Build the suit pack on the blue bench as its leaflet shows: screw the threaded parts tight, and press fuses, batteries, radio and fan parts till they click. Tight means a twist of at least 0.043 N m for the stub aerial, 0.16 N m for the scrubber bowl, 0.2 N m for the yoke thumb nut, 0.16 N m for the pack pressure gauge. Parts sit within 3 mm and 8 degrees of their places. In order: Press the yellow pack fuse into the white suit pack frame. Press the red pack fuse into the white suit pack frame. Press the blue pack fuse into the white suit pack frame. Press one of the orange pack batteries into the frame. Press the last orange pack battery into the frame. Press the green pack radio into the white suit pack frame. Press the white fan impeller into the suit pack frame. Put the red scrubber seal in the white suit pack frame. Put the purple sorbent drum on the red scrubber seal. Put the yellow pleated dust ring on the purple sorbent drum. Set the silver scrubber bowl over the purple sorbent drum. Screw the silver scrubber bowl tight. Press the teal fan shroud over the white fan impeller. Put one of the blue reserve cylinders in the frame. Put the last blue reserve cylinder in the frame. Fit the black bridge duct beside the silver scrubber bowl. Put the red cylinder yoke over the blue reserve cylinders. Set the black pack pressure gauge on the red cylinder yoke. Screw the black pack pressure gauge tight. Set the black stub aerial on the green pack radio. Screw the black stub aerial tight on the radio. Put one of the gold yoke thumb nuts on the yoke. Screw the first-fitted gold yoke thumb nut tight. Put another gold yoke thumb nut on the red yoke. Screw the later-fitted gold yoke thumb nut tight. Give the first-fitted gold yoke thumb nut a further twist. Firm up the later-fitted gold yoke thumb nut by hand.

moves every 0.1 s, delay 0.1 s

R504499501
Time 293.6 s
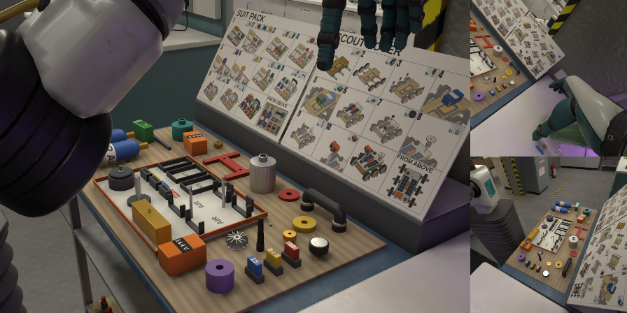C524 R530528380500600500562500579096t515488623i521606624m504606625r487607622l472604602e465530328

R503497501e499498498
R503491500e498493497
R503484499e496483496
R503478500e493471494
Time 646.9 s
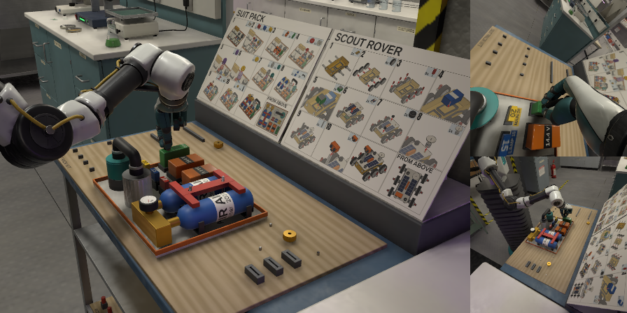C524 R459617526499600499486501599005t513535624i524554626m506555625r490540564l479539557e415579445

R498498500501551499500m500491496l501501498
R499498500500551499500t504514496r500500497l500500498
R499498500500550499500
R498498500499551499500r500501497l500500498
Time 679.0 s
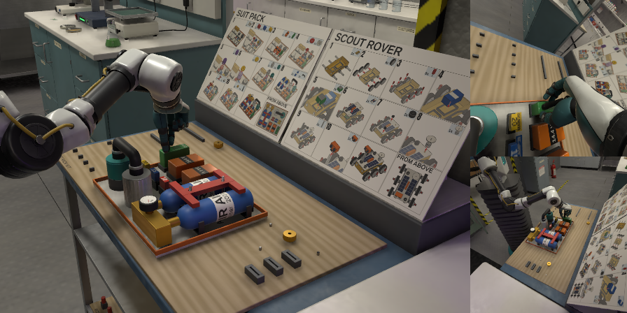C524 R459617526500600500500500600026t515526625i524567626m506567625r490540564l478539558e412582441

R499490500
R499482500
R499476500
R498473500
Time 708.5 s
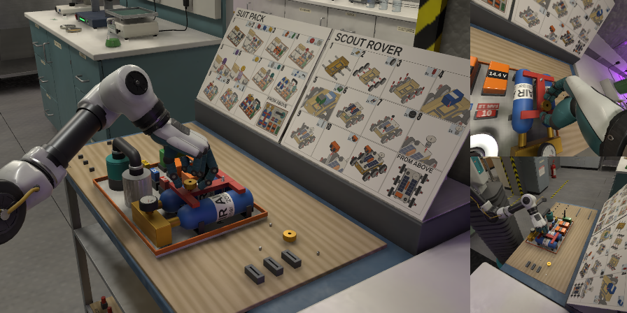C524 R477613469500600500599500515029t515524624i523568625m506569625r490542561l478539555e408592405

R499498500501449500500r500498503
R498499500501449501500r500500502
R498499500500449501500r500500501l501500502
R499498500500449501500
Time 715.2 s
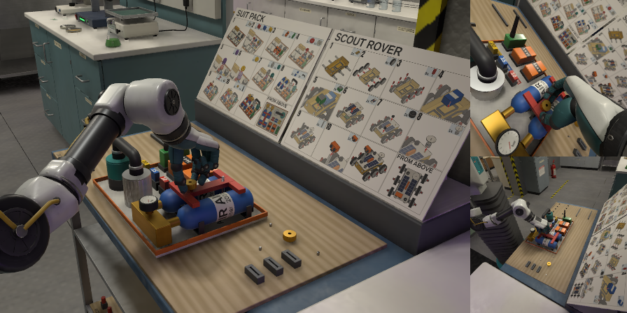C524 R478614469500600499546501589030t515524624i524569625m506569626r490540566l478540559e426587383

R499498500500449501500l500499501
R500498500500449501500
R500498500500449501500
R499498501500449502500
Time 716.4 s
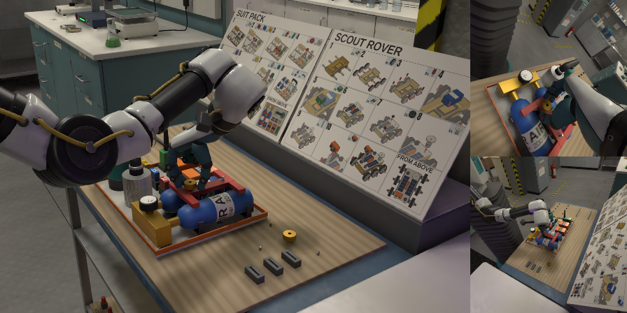C524 R478614469500600500411500545029t515524624i524569625m506569626r490540566l478539560e443570408

R498498500500502500500t500505500i500495500m500495500
Rt500506500i500493500m500494500
R499498500500502500500t500501500i500494500
Rt500503499i500499499m500499499
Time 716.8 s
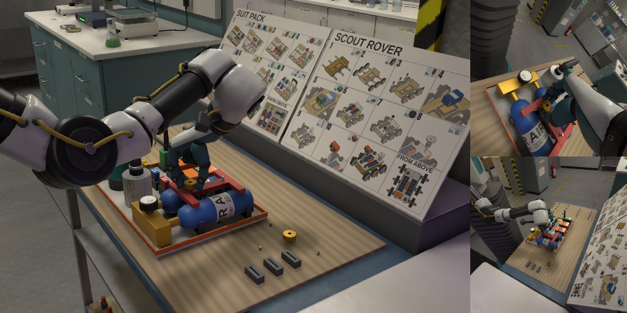C524 R477614469500600500412500547020t515528625i524564626m506563626r490540566l478539560e443570408

R499499499500505499500t501511497i499497498m500496498r500500499l501500499
R500499499500522499500t502519494i498494497m500493496r500500497l501500497
R499498499500540500500t502522493i498490497m500490496
R499498499500549500500m500489495r500500497l501500497
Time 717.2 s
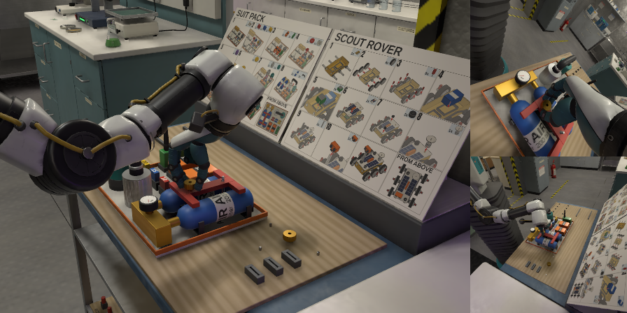C524 R478614469500600500419501559018t515530624i524563625m506563626r490540565l479539559e443572403

R498498500501551500500t502519494r500500497l501501497
R498498500501551500500
R498498500500550500500r500500497l500500498
R499498501500551499500r500501497l500500498
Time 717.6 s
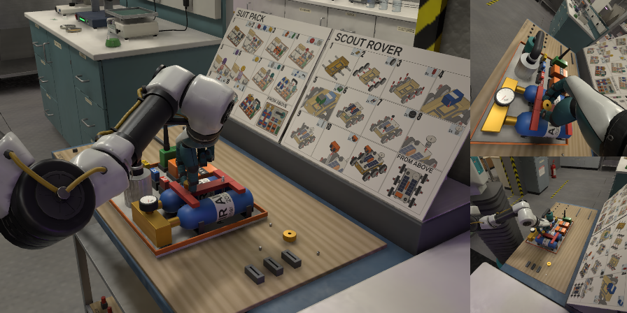C524 R478614469500600500479500598017t515530624i524562625m507563625r490540561l479540555e439577383

R499498501500551499500
R499498500500551499500
R499498501500551499500t502520493r500501498l500501498
R499498501499552499500
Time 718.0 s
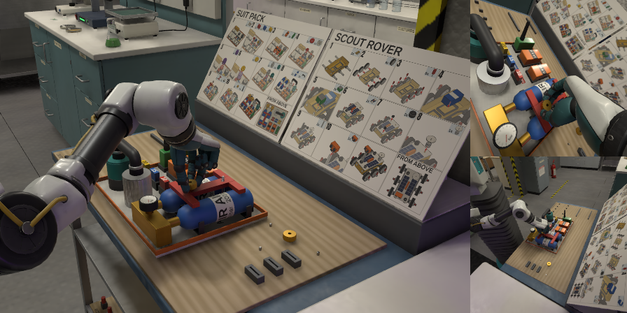C524 R477614469499600500550500586017t515530624i524562625m507563625r490541559l479540553e425587383

R499498500499551499500
R499498500499551499500r500501499l500501499
R499498500499552500500
R499498500499551500500
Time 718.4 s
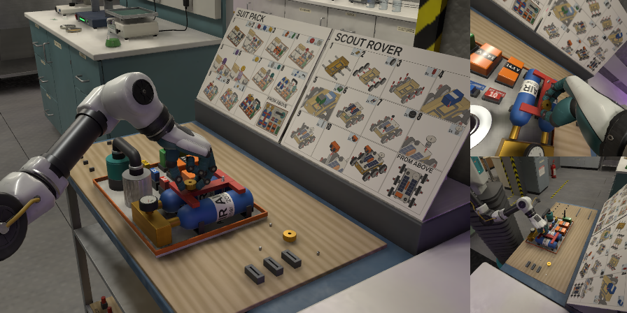C524 R477614469499600501598500519017t515530624i524562625m507563625r490542557l478541551e408592405

R499498500499551500500t503520493r499501499
R499498500498551500500
R499498500498548500500
R499497500499530500500
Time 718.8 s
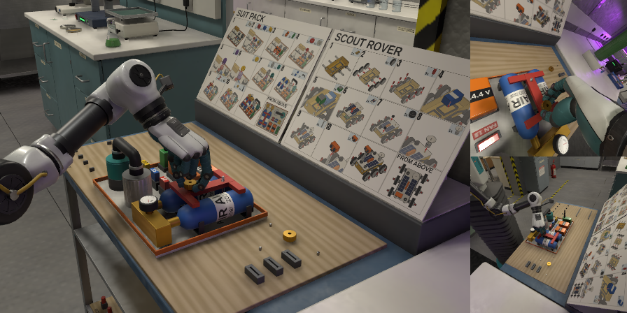C524 R477614469499600501589501455017t515530624i524561625m507562625r490543556l478542551e407587419

R499497500499511500500
R499497500499502500500
hold
hold
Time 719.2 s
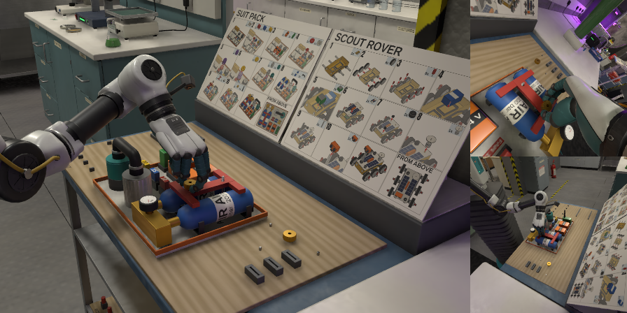C524 R477614469500600500574500433017t514530624i524561625m507562625r489543556l478542551e410584425

R499497500500499500500t503516495i499494498m499492497
Rt501505499i500498499m500497499
R499498500500498500500t500499500i500501500m500501500
R499498500500495500500t500497500i500503500m500503500
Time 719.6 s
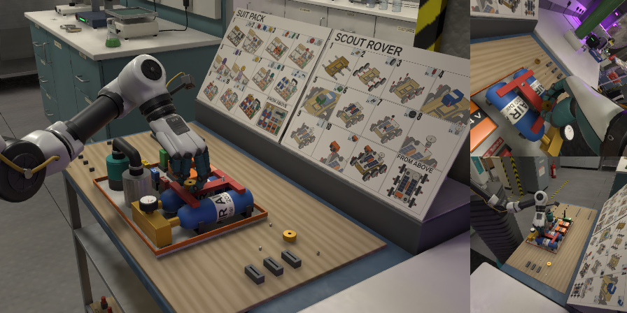C524 R478614469500600500575500434019t514529624i524562625m507563625r489543556l478542551e409584425

R499498500500478500500t500495500i500505500m500505500
R498498499500460500500t501495500i500506500m500506500r500500503l500499504
R498499498500451500500t501498500m500504500r500499504l500499503
R498498498500449500500r500498507l501498506
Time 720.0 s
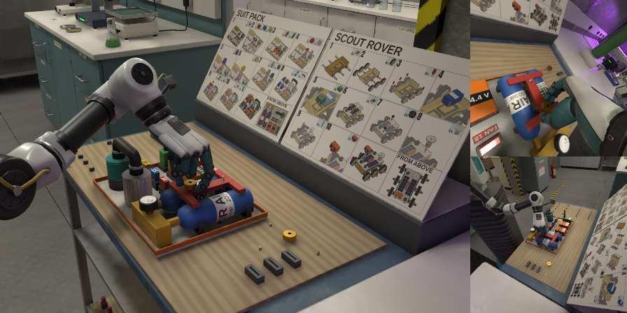C524 R478614469500600500595500469030t514523624i524568625m507569625r490542557l478541553e407587418

R498499499500449500500r500499504l500500503
R499499500501449500500r500501504l500501503
R499499501501449500500r500500502l500500502
R499498500501449500500r500500502l501500502
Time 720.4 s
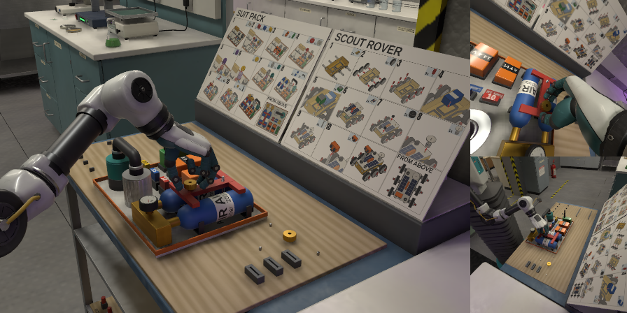C524 R478614469500600499591500542030t515524624i524569625m507570625r490542563l478541557e410592400

R498498500500449501500
R498499500500449501500r500499501l501500501
R498499500501449501500r500499501l500499501
R499499500501450501500
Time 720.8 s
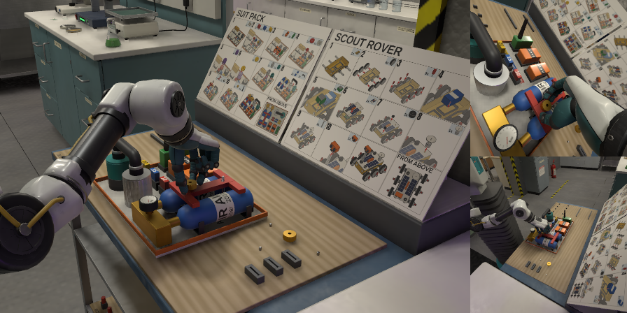C524 R477614469501600499537501593030t515524624i524569625m507570625r490541565l479540559e426587383

R500498500500450501500r500500501l500499501
R499498500500450501500
R499498501500450501500
R499498500500449501500
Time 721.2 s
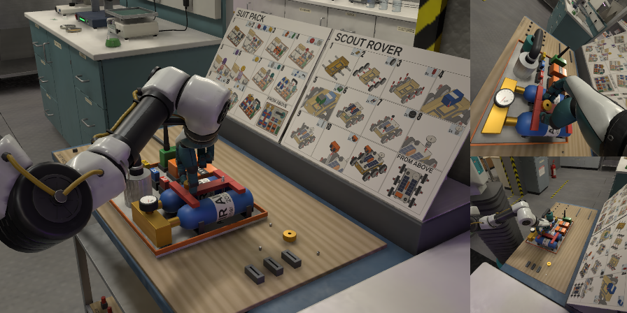C524 R477614469501600500465501594030t515524624i524569625m507570625r490540566l478539560e439577383

R499498500500449501500
R499497500500453501500
R497497500499469501500
R497497500499488501500
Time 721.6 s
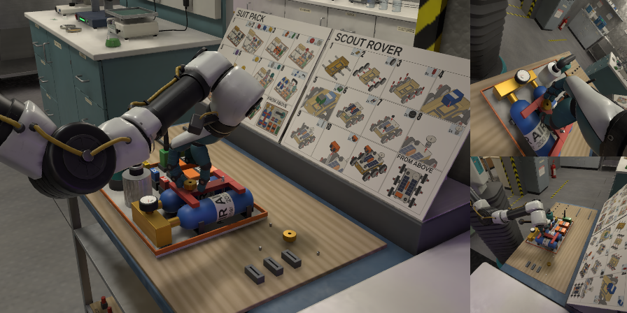C524 R478614469501600501413500549030t515524624i524569625m507570625r490540566l478539560e443571404

hold
hold
hold
hold
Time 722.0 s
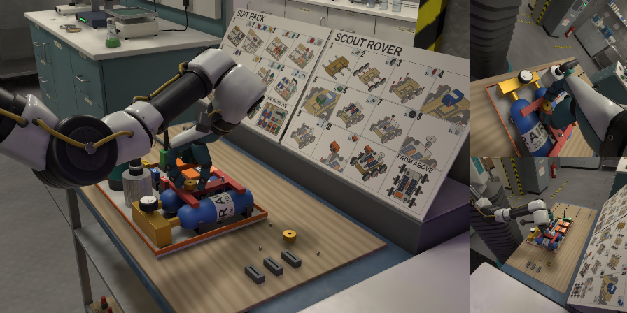C524 R478614469500600500411500545030t515524624i524569625m507570625r490540566l478539560e443570408

Rt500505500i500496500m500495500
R499499500500501500500
R499498499500502500500t500505500i500496500m500495500
Rt500505500i500496500m500494500
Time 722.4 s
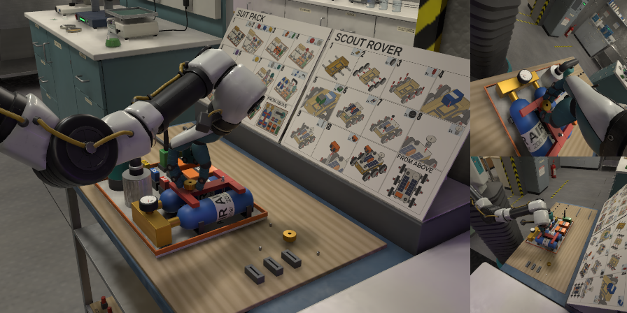C524 R478614469500600500412500547022t515528624i524565625m507565625r490540566l478539560e443570408

R498498499500502500500t500499500i500496500m500495500
R498499500500505500500t501501500i499500500m500499500
R499499499500522499500t501509498i499497499m499497498r500500499l501500499
R499499499500540499500t502518495i499494498m499494497r500500497l501500497
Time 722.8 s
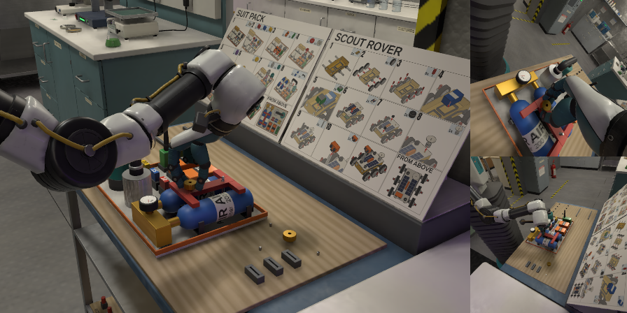C524 R478614469500600500419500559020t514528625i524564625m506563626r490540566l478539560e443572403

R498498498500549500500t503521493i499491497m499491496
R498498499501551501500r500500497l501500497
R498498500501551500500i498489497m500490496r500500497l501501497
R497498500500551500500
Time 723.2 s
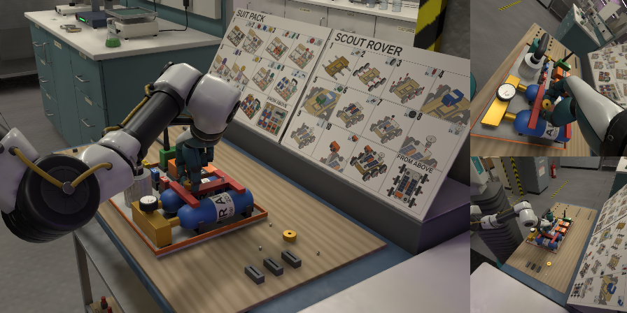C524 R478614469500600499470501595017t514531624i524564625m506563625r490540563l479539556e441576386

R497498501500551500500r500500497l500500498
R497498501501551499500r500501497l500500498
R497498501500551499500
R498498501500551499500t503520494r500501497l500501498
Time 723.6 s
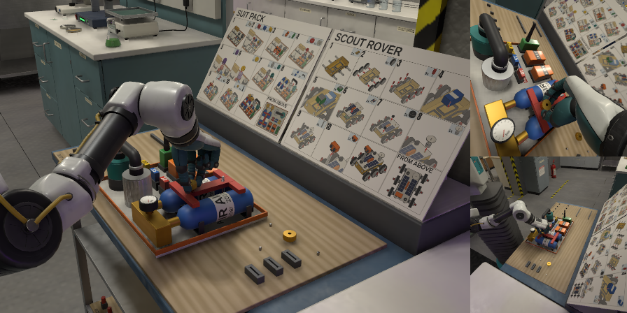C524 R478614469500600500543500591017t514531624i524563625m506562625r490541559l479540553e429584380

R498498501500552499500
R498498501500551499500
R499498502499551500500r500501499l500501499
R499498502499551500500
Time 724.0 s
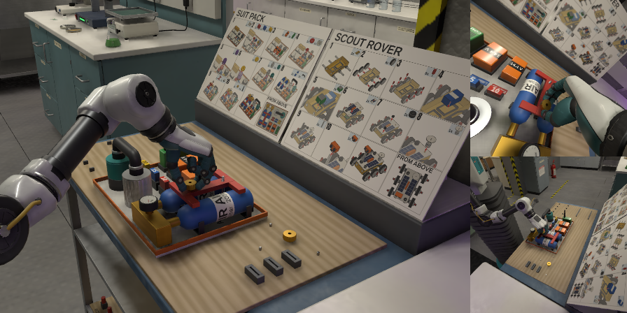C524 R477614468499600501593500537017t513531624i524563625m506562625r490541557l478541552e412592395

R499498502499552500500
R499498501499551499500
R499498501499551499500
R500498501499548500500
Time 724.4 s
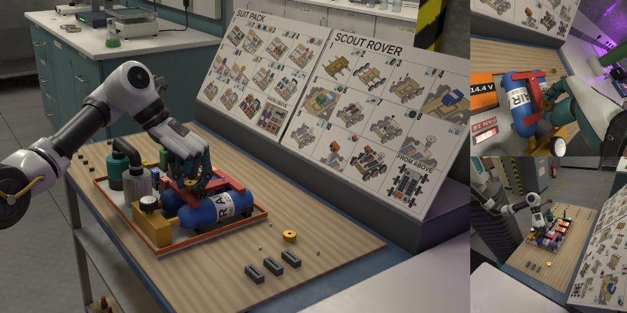C524 R477614469500600501593501464017t513530624i523563625m506562625r490542556l478541551e406589414

R500498501499530500500t505520493r499501499
R500497501499511499500
hold
R500498500500501500500
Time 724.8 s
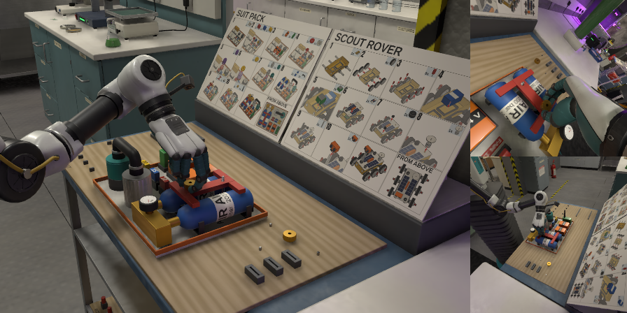C524 R477614469500600500575500433017t513530624i523562625m506561625r489543556l478541551e409584424

hold
R500497501
Rt504516496i499493498m500494498
R500498501500499500500t501505499i500498499m500498499
R500498501500498500500t500499500i500501500m500501500
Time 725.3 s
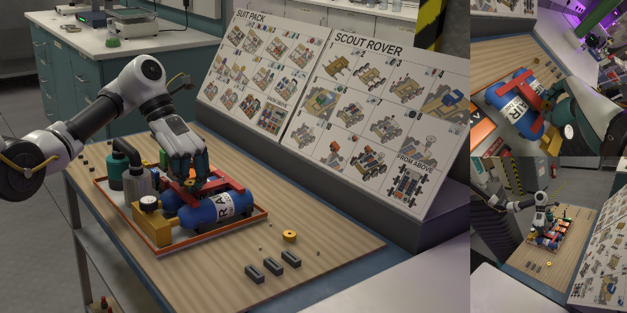C524 R477614469500600500574500433017t513530624i523562625m506561625r489543556l478541551e410583425

Rt500497500i500503500m500503500
R500498501500495499500t500495500i500505500m500505500
R499498500500478500500t501495500i500505500m500507500r500498504l500499502
R498498499500460500500t502497500m500505500r500499504l501498505
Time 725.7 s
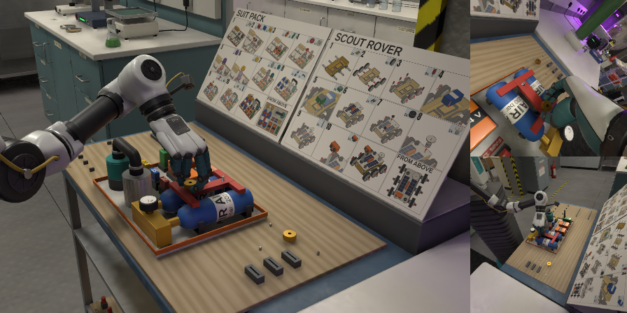C524 R478614469500600500577500436024t513526624i523566625m506565625r489543556l478541551e409584424

R498498498501451500500t502500500r500498507l500499504
R498498499501449500500
R499498500500449500500r500499505l500500502
R499498500500449500500r500500502
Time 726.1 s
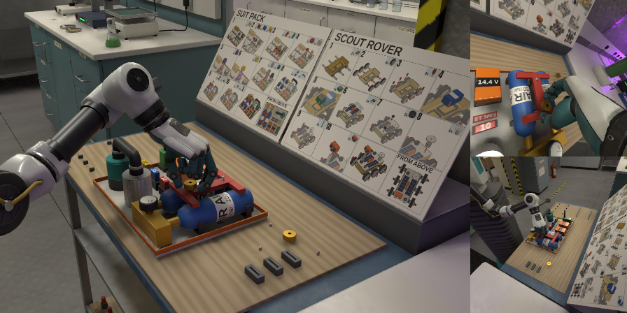C524 R478614469499600500600501496030t515524624i524569625m506569625r490540563l478540555e407591409

R499499500501449500500r500500502l501500502
R498499500501449500500l501500502
R498498500501449500500
R499498501501449501500
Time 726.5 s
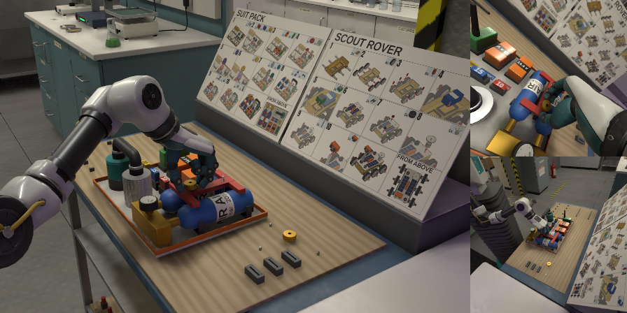C524 R478614469500600499576500565030t515524624i523569625m506570625r490540565l478540558e417591390

R499498500500448501500l500499501
R499498500500449501500
R499498500500449501500
R499498501501450501500
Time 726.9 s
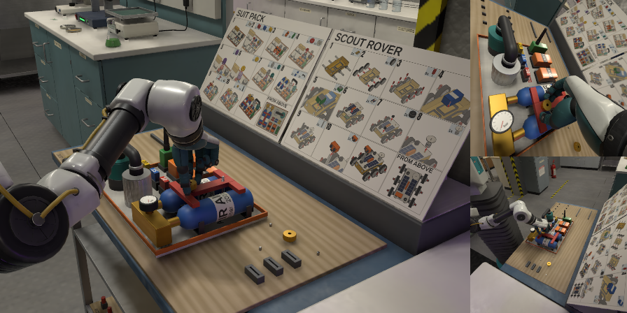C524 R477614469501600499510501599030t515524624i523569625m506570625r490540566l478539559e434581380

R500498501501450501500
R500498500500449501500
R499497500500449501500
R498497501500452501500
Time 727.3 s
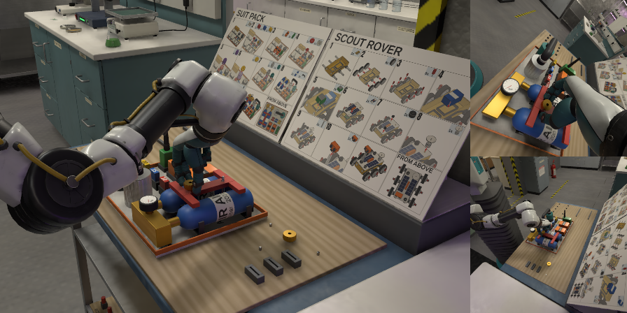C524 R478614469501600500440501580030t515524624i523569625m506570625r490540566l478539559e442574393

R497497500499470501500
R497497500499488501500
hold
hold
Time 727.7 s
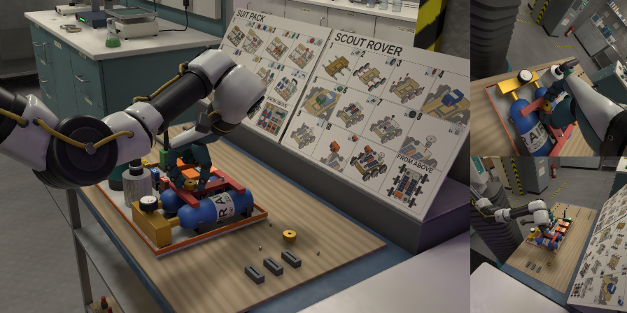C524 R477614469500600500411500545030t515524624i523569625m506570625r490540566l478539559e443570408

hold
hold
R499498500500501500500t500505500i500495500m500495500
R499498499500502500500
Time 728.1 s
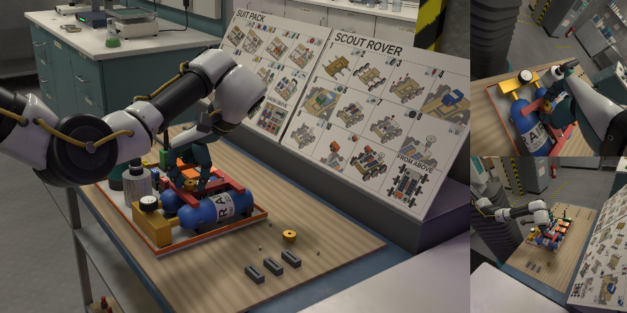C524 R478614469500600500411500545030t515524624i523569625m506570625r490540566l478539559e443570409

R499499499500502499500t500505500i500495500m500495500
R498499499500502499500t500505500i500495500m500495500
Rt500499500i500499500m500495500
R499498499500505500500t500499500m500495500
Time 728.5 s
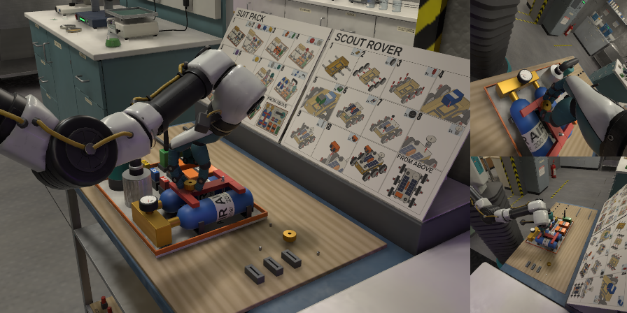C524 R477614469500600500412500548020t515529625i524564626m506563626r490540566l478539559e443570407

R499499499500522500500t501507498i500496499m500498499
R499499499500540500500t501515496i499492498m500495497r500501498l501501498
R499498498500549500500t502521494i498489497m500492496r500500497
R498498499500551500500t503521493m500490495l501501497
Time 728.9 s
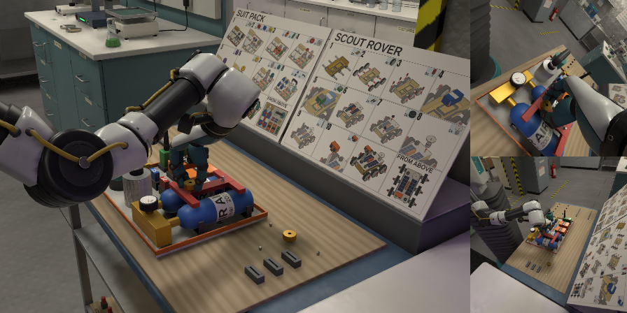C524 R478614469500600499431501572018t514530624i524563626m506562626r490540565l478539559e442573397

R498498500501551500500t504519494i498489496r500500497
R498498500501551500500r500500497l501500498
R498498500501550499500m499490496l500500498
R497498501500550499500t504519494r500500497l500500498
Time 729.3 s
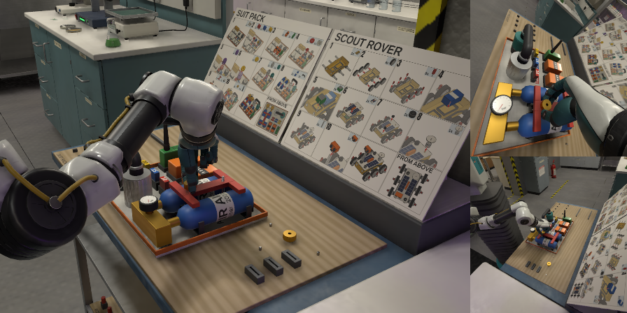C524 R478614469499600499498501600016t514531624i524563625m507562625r490540562l479540556e437579380

R498498501500552499500
R498498501500552500500m499491496r500501497l500501498
R498498501500551499500
R499498501500551499500
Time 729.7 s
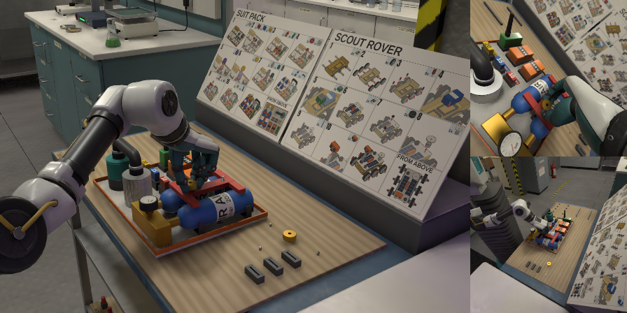C524 R478614469499600500566501575016t514531624i524563625m506561625r490540559l478540553e420589387

R499498501500552499500r500501498l500501498
R499498501499551499500
R499498502499550500500
R499498502499551500500r500502499
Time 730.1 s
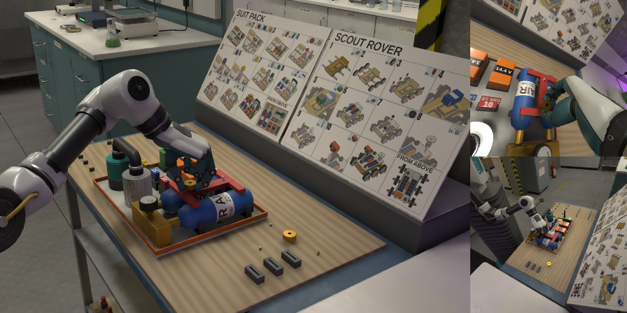C524 R477614469499600501600501510016t514531624i524563625m506561625r490541556l478542551e407592405

R500498501499552499500
R500497501499548499500
R500497501499531499500
hold
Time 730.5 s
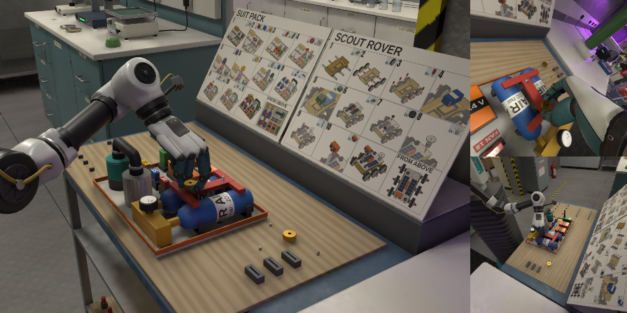C524 R477614469500600500578500437016t513530624i524562625m505561625r490543555l478542551e409584424

Rt506520493m500492497
hold
Rt504515496i499492498m500494498
Rt501505499i500497499m500498499
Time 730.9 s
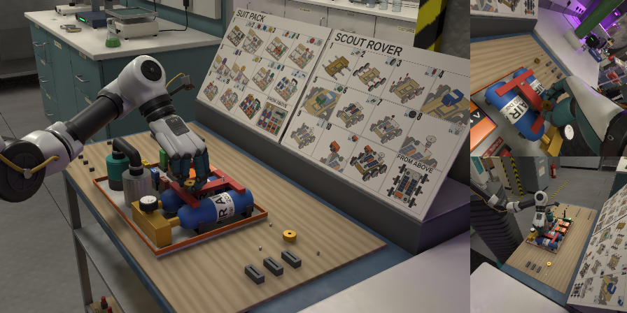C524 R477614469500600500575500433016t514530624i523562625m506561625r490543555l478542551e409584425

R500497501501499500500t499499500i500501500m500501500
Rt499497500i500503500m500503500
R499498500500495500500t500496500i500505500m500505500
R499498500500478500500t501495500i500506500m500507500r500498504l501498504
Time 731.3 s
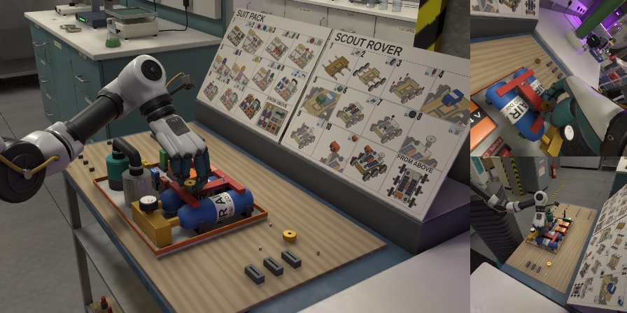C524 R477614469499600500575501434021t513528624i524564625m506563625r490543555l478542551e410584424

R498498500500460500500t502497500i500504500l500499503
R498498499500451499500t502499500m501503500r500498507l501498506
R498498499500449499500r500500504l500499503
R499498499500449500500r500500502l500500503
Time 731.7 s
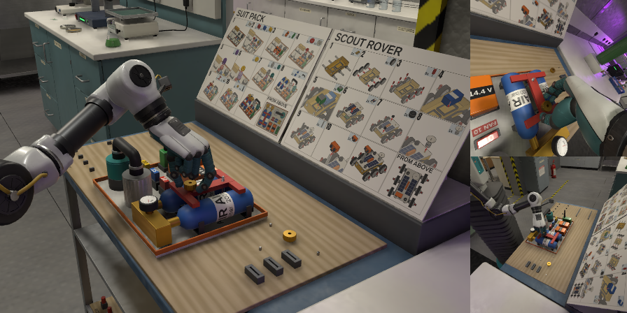C524 R477614469500600500599500487031t514524624i524569625m506569625r490541561l478540556e406591409

R499498500501449500500r500500502l500500502
R499499500501450500500l501499502
R499499500501449500500r500500502l501499502
R499498501500449501500r500500502
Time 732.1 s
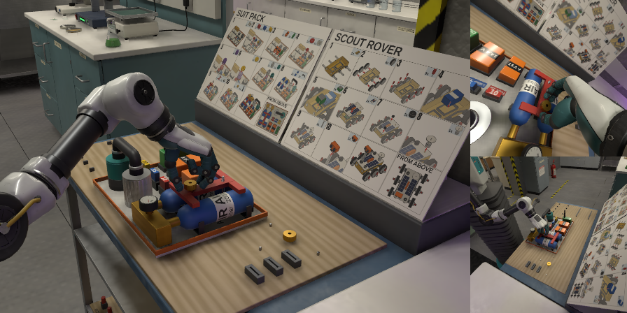C524 R478614469500600499587500550030t515524624i524569625m507569625r490541564l478539558e413592395

R498498501500450501500
R498499500501449501500
R499499500501449501500
R500498500500450501500
